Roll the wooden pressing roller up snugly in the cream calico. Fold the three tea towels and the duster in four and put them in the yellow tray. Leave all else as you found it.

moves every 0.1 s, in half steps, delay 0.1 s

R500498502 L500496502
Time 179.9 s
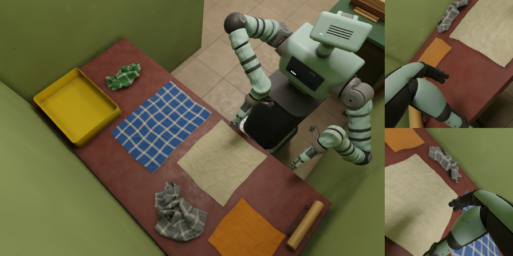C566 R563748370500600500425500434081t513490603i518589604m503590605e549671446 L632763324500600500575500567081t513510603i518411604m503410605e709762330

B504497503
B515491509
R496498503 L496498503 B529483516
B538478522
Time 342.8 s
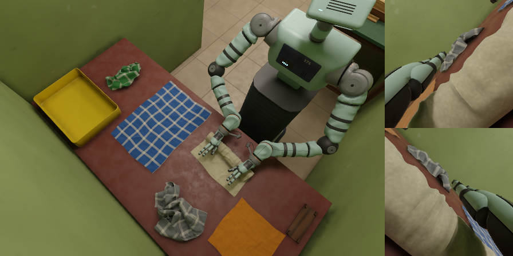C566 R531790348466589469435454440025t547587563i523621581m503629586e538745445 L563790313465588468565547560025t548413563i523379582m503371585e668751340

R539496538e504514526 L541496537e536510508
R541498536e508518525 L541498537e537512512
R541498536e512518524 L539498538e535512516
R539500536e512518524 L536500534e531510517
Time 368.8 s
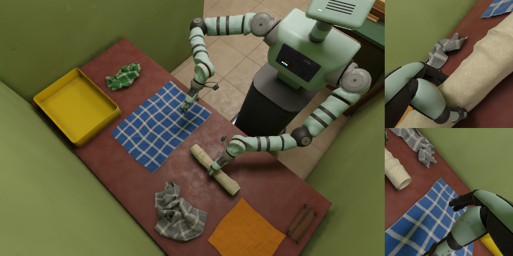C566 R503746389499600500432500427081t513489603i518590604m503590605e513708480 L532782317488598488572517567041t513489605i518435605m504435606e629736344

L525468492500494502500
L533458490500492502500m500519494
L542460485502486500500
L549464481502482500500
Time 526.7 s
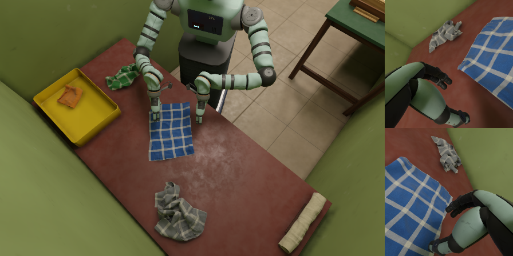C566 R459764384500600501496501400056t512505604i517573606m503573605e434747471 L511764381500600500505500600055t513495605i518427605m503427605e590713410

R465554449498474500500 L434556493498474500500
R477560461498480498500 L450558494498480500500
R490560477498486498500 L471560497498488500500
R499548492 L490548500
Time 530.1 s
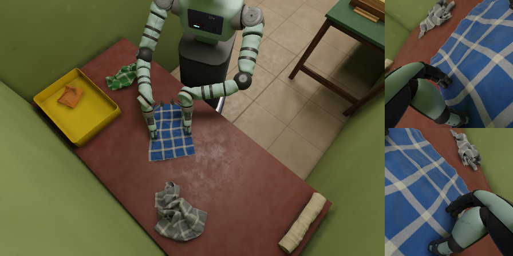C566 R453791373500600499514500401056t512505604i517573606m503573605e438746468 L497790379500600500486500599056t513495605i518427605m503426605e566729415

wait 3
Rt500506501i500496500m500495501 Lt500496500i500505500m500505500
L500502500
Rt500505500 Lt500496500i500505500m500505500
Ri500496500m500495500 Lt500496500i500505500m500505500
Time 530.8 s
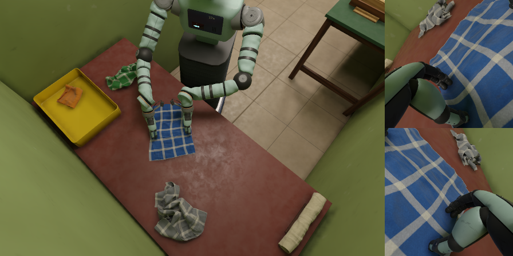C566 R453791373500600499514500401052t512507605i517571606m503571605e438746468 L497791379500600500486500599051t513493605i518430605m503429605e566729416

Ri500496500m500495500 Lt500496500i500505500m500505500
Rt501504500i500496500m500495500 L502502502t500496500i500505500m500505500
Rt501505500i500495500m500495500 Lt500496500i500505500m500505500
Ri500495500m500495500 Lt500496500i500505500m500505500
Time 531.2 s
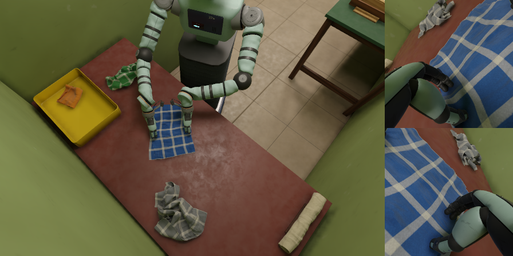C566 R453791373500600499514500401045t512509604i517567606m503566605e438746468 L497791379500600500486500599044t513491605i517435605m503434605e566729416

Rt500505500i500494500m500495500 Lt500495500i500505500m500505500
Rt500505500i500494500m500495500 Li500505500m500505500
Ri500494500m500496500 Lt500495500i500505500m500505500
Rt500505500i500494500m500496500 Lt500495500i500505500m500504500
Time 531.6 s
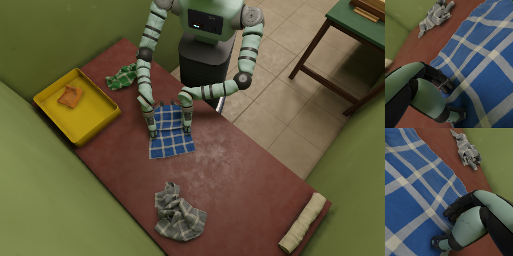C566 R453791373500600500514500401036t512513605i517561606m503561605e438746468 L497791379500600500486500599035t513488605i517440605m503439605e566729416

Rt500505500i500494500m500496501 Lt500495500i500505500m500504500
Rt500505500i500493500m500496501 L502504500t500494500i500505500m500504500
Rt500505500i500493500m500495500 Lt500494500i500505500m500504500
Rt500506500i500493500m500495500 Lt500494500i500506500m500504501
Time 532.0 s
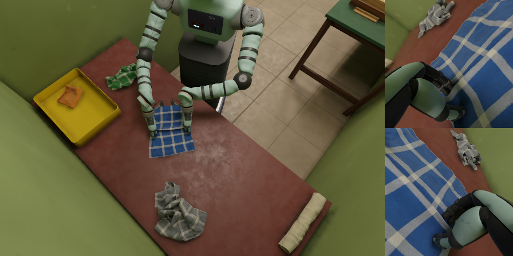C566 R453791373500600500514500401026t512517605i517555606m503556605e438746468 L497791379500600500486500599027t512484605i517446605m503444605e566729416

R500506502t500506500i500492499m500495500 L500502502t500493500i500506500m500504501
Rt500506500i500492499m500495500 Lt500493500i500506500m500505500
Rt500506500i500492499m500495500 Lt500493500i500507500m500506500
R501504504t500507499i500493499m500495500 Lt500492500i500507500m500505500
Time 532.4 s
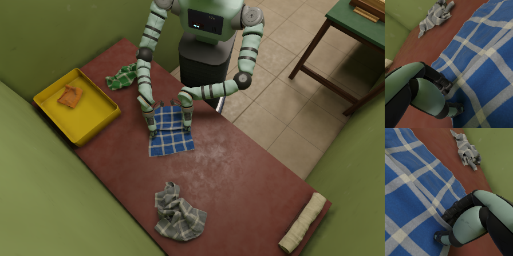C566 R453791373500600500514500401016t512521605i518548606m503549605e438746468 L497790379500600500486500599016t512479605i518451606m503450605e566729416

Rt501502499i500493499m500495500 L502504500t500492499i500507498m500506499
Ri500494498m500495500 Lt500494499i500507498m500506500
Ri500494498m500495500 Lt500496499m500505500
Rt500502500m500495500 L502502502i500501500m500505500
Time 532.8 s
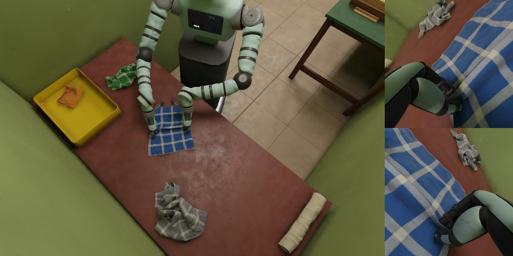C566 R453791373500600500514500401009t513521605i518542605m503544605e438746468 L497790379500600500486500599006t512476606i518460605m503455605e566729416

Rm500495500 Lt501486496i499505498m500502498
R498506502t501517496i499493497m500497498 Lt503472490i498513493m501506496
Rt503531489i498484492m501493495 Lt505461481i497521487m501510493
R499504504t505540481i497478487m501489493 Lt505459479i497523486m501512493
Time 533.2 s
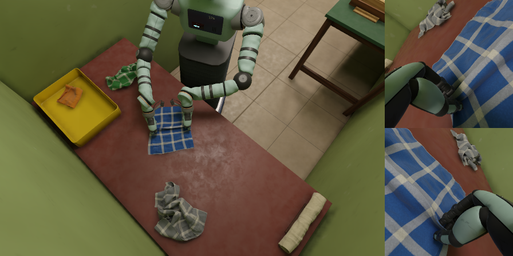C566 R453791373500600500514500401006t513521605i518540605m503539605e438746468 L497790379500600500486500599004t513475605i517461604m504457605e566729416

hold
Ri497478486 L502504500
R498506500t505536481m500488493 Lt505460478i496523485m502513493
Rt505537481i497477486m501487493
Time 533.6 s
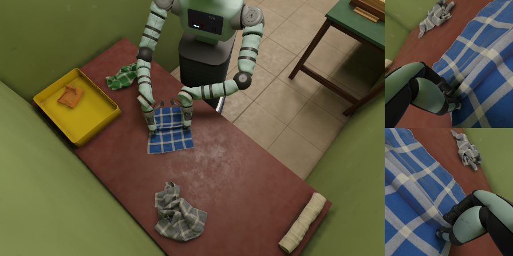C566 R453791373500600500514500401001t512526604i518539604m504540605e438746468 L497790379500600500486500599002t513474605i518461604m502457605e566729416

hold
hold
R498506502t505538480i496477485m502486492 L502502500m502513492
hold
Lt505460478
R498504502
Rt505539480
R498506502
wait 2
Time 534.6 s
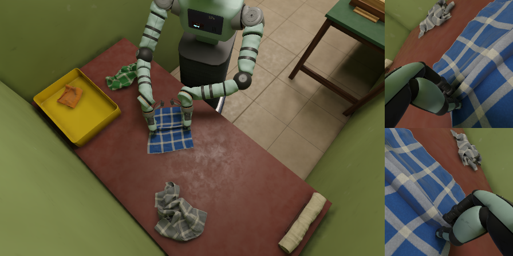C566 R453791373500600500514500401001t512525604i518539604m503539605e438746468 L497790379500600500486500599002t513473605i518461604m503457605e566729416

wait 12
R498500502t504534484i496480488m502488493 L502498500t504464483i496520488m502511494
R498494502t504531487i497482490m502490494 L502492500t503468486i497518490m502510495
R498484502t503528489i497484491m501491495 L502484502t503471488i497516491m502509496
R500474502t503526490i497485492 L502474502t503472489i497515492
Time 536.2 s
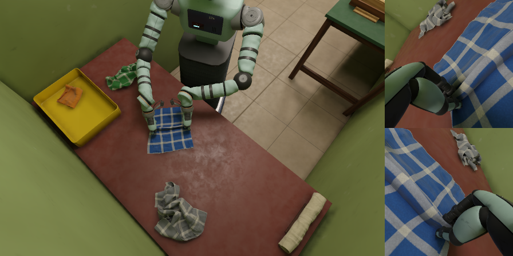C566 R453790373500600500514500401001t512525604i518539604m503539605e438746468 L497789379500600500486500599001t513473605i518461605m505458605e566729415

R500466502t503525491i498486493 L502468502t502474490i497514493m498508496
R501464504t502524492i498487494m500492496 L503466504t502475491m500507496
R501466504i498488494 L502466502t502476491i497513493
R500470502t502523492 L500472502i497513494
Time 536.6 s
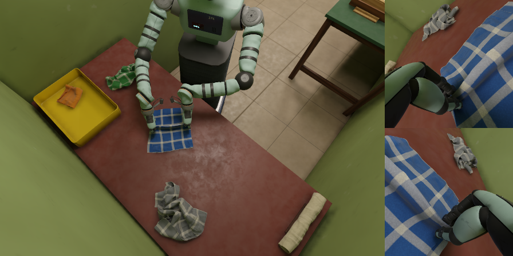C566 R453783373500600500514500401002t512525605i517538604m505540606e436745468 L497783379500600500486500599001t513473606i519461605m503458606e567726414

R502476502 L500478500i497512494
R500484502t502522493 L502484500t501477492
R500490502i498489495 L502490502
Lm499506497
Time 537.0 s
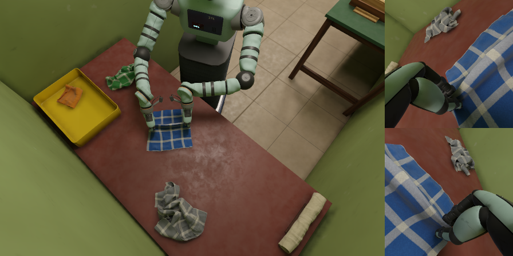C566 R452779373500600500514500401002t512525605i518539604m505540606e435744468 L497779379500600500486500599001t513473606i518460605m505458605e568724413

hold
hold
Rt502521493
Ri497490495
L501500504
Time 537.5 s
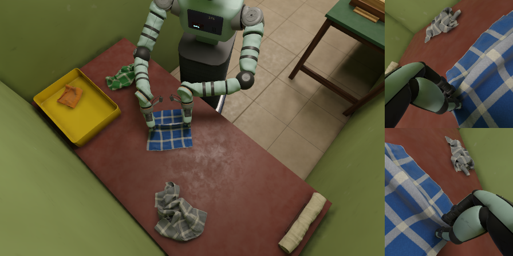C566 R452779373500600500514500401002t513525605i519538604m505540607e435743468 L497779379500600500486500599001t513473606i518460605m503458606e568724413

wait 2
Lt502478492
hold
R502496502500502500500 L502494502
R502488502 L500486502
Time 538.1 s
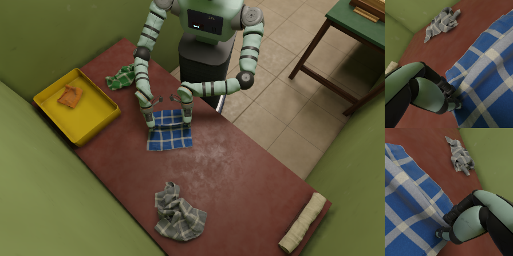C566 R453779373500600500514500401002t513525605i517539604m505540606e435743468 L497779379500600500486500599001t513473606i518460605m503458606e568724413

R503476504 L500476502
R501462504 L501464504
R501450504 L503452504
R503440504498500498500 L502440502498500498500
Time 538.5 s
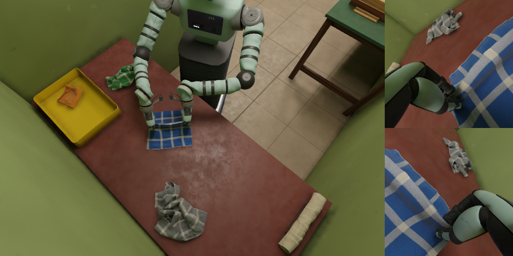C566 R453775373500600500514500401002t512525605i517539604m505540606e435742467 L497775379500600500486500599001t513473606i518460605m503458606e568722413

R502434502496500499500 L500434502496500499500
R502432502496500499500 L498432502496500499500e496460490
R500432502496502499500 L500432500496500499500
R496434499492504499500 L497434494492502499500
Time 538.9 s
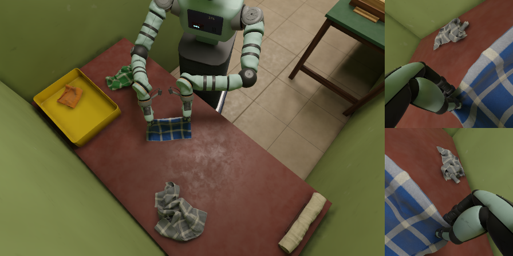C566 R453761373500600498513498401002t512525605i517539604m505540606e433739466 L497761379501600497486503599001t513473606i518460605m503458606e568715411

R493436493489504498500 L494436487489504498500
R488438490487506498500 L488440480486506498500
R484442489484508499500 L485444474484508499500
R481448485482510499500 L484448468482510499500
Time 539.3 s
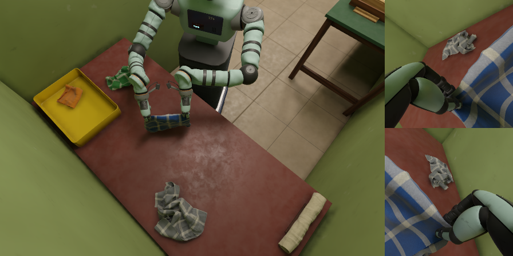C566 R451746370502599488509488401002t512525605i517539604m505540606e430734464 L495746375501599488490512599001t513473606i518460605m503458606e567706410

R478454481480512500500 L482452465480512500500
R478460477478512500500 L479460459480512500500
R477466476478514500500i499488494 L476466455478514500500
R475470476478514502500 L476470454478514500500
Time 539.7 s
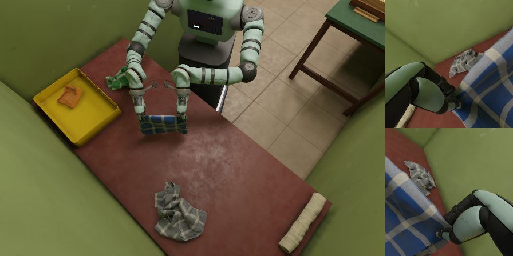C566 R446738366501597475501475403002t512525605i517539604m505540606e429732464 L491738366501597475498525597001t513473606i518460605m503458606e565704410

R475474476478514502500 L476474454478514502500
R475478474478514502500 L473478452476516504500
R477480474480514503500 L473482452478516504500e485492505
R477484476482514503500m499492495 L476484455480514503500e483492505
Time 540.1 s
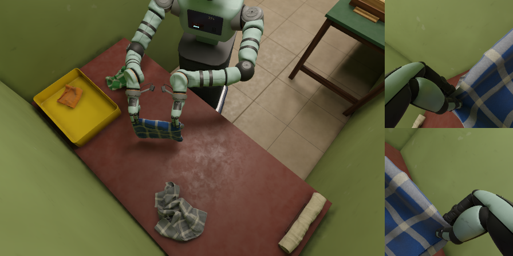C566 R440732359497591460491459409002t512525605i518539604m505540607e429732464 L485732355497591460508540591001t513473606i518460605m503458606e562703410

R482488479482512503500 L481488461482512503500e485496505
R487492486488510502500 L485492470488510502500
R492492491492508501500 L491494481492508501500
R495494497 L497496492
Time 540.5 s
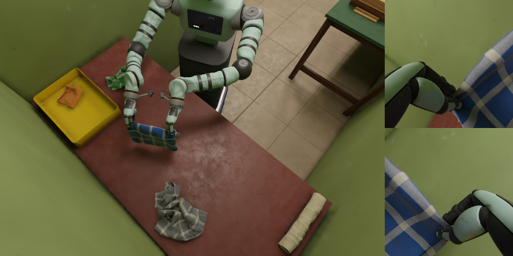C566 R436730353491586450484449415002t512526605i518539604m506540607e431732463 L479730345492586450515551585001t513473606i518460605m503458606e558701411

hold
hold
hold
L502498502
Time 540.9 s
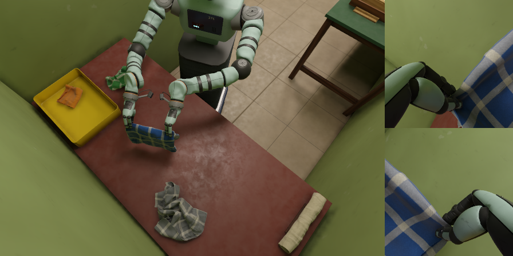C566 R435730353490585449483448417002t512526605i518539604m506540607e431732463 L479729344491585448517553583001t513473606i518460605m503458606e558701411

hold
hold
hold
hold
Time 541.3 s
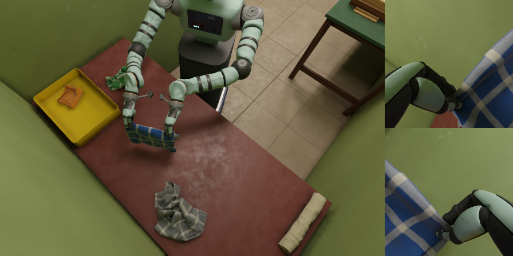C566 R435730352490585449483448417002t512526605i518539604m506540607e431732463 L479730344491585448517553583001t513473606i518460605m503458606e558701411

hold
hold
hold
hold
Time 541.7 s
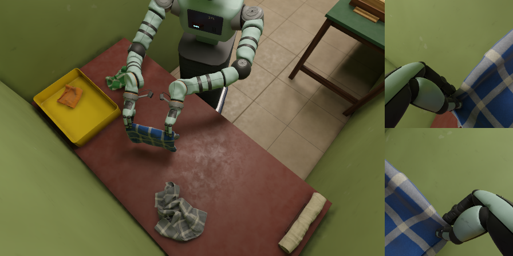C566 R435730353490585449483448417002t512526605i518539604m506540607e431732463 L479730344491585448517553583001t513473606i518460605m503458606e558701411

hold
hold
hold
B500500499
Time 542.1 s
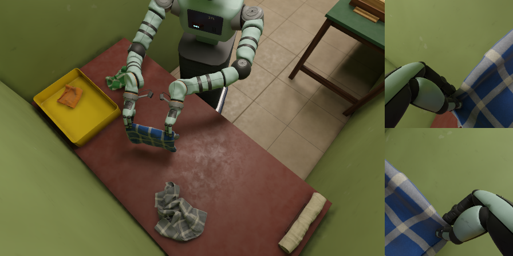C566 R435730353490585449483448417002t512526605i518539604m506540607e431732463 L479730344491585448517553583001t513473606i518460605m503458606e558701411

B501500492
B503500480
B506500467
B508500456
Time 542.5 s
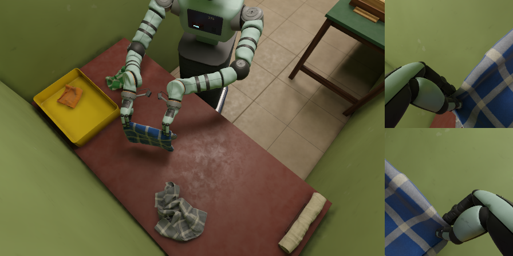C566 R428730356488585449479448417002t512526605i518539604m506540607e428732467 L471729345488585449520553583001t513473606i518460605m503458606e551701408

B509500446
B510500437
B511500431
B511500428
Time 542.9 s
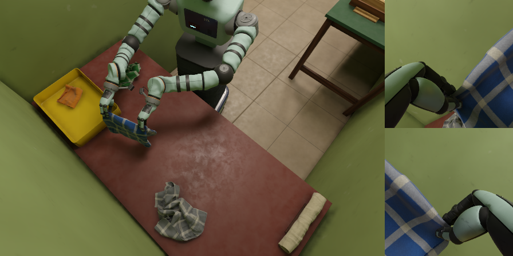C566 R399730372479585452465448422002t512526605i518539604m506541607e418732483 L440730354480585452535552578001t513473606i518460605m503458606e528701402

B511500427
B512500428
B511500432
B510500438
